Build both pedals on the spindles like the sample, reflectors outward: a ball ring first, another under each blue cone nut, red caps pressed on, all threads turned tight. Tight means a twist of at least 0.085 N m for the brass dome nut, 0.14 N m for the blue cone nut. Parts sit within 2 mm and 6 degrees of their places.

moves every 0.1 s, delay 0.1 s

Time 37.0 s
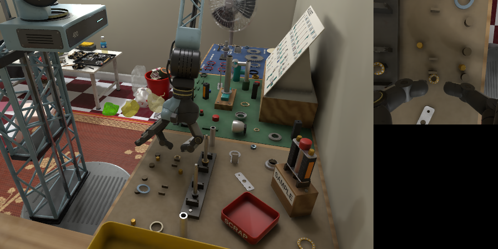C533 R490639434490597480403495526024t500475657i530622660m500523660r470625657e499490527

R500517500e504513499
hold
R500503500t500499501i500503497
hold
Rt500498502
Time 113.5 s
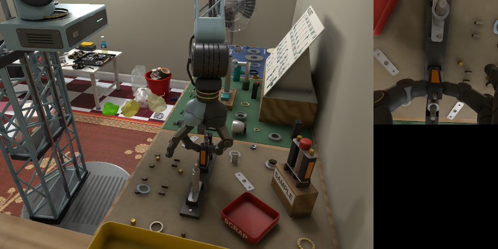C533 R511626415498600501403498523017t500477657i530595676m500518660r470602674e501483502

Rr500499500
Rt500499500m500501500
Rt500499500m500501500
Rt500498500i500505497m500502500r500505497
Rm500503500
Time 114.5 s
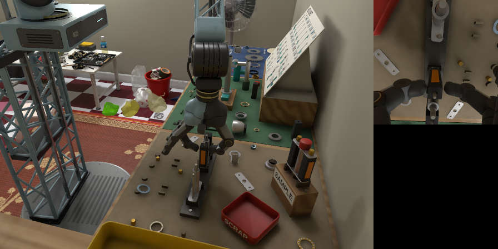C533 R511625415498600501403498523028t500473657i530610668m500524660r470613667e501483502

R514468508500499499500i500510492r500505496
R526466515500498498500t500499501i500507494m500501500r500505495e490479522
R541476522500496497500m500501500r500505495e493488525
R552489528500495496500t500499500r500505496e496497523
R557498531500495496500e498503521
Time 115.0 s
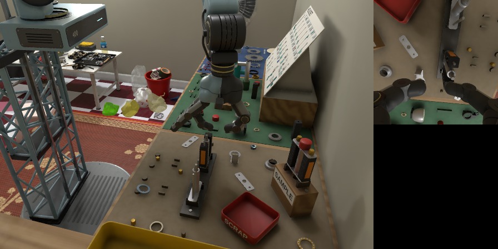C533 R524611422502600501402502519030t500472658i530624658m500525660r470618663e497474510

R557500531500495496500e499506519
R557501532499495495500r500505496e500508517
R557502531499495495500e500508515
R557502531500495494500e501510513
R558501530500495494500
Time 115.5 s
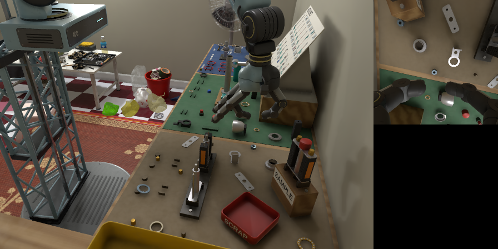C533 R555610439509600501401509510031t500472658i530624657m500526660r470624658e497479520

R558501531499495494500
R557502531499496495500
R556504531499496495500e505520507
R554509529499495495500e506523504
R544522524500496495500e507527500
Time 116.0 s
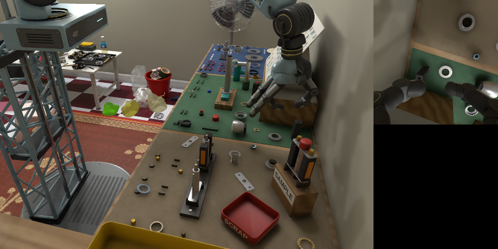C533 R585611455517599500401517501031t500472658i530624657m500526660r470625657e499488524

R531533516500497496500e508530497
R516533507
R506523502
R500512499
hold
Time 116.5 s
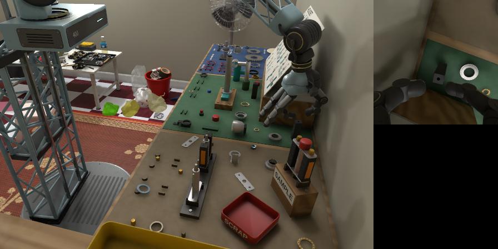C533 R597623461520598500402520498031t500472658i530624657m500526660r470625657e503501523

R500502499500500499500
hold
hold
R499512500
R499524501
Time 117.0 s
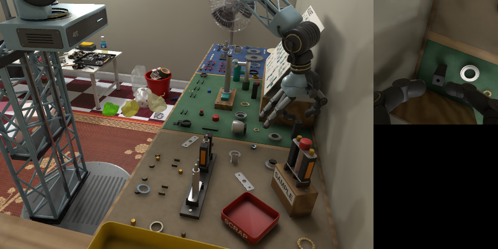C533 R597625461521598501402521498031t500472658i530624657m500526660r470625657e503501523

R499527501
R500520500
R499511500
hold
R500501500
